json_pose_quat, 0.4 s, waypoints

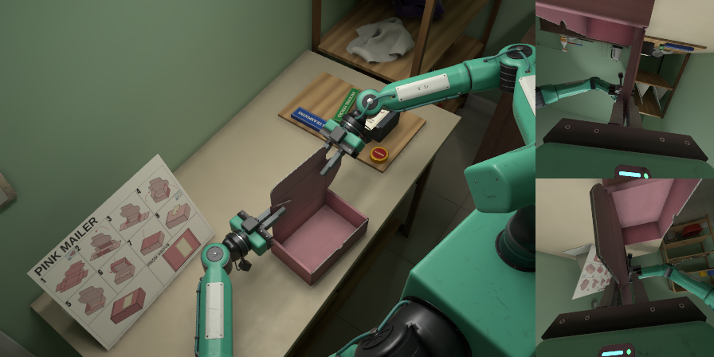R 563 -62 213, -3 87 -50, -100 -4 0, 25. L 556 90 179, 4 -100 0, 100 4 0, 7. Base. Camera 0 525 1253, 49 -36 -80, -65 -75 -6
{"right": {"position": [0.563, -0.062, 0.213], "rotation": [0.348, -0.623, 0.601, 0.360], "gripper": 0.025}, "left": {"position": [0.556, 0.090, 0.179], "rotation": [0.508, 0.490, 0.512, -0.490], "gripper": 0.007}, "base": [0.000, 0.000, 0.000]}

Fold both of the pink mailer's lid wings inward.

{"right": {"position": [0.571, -0.111, 0.241]}, "left": {"position": [0.555, 0.090, 0.179], "gripper": 0.000}}
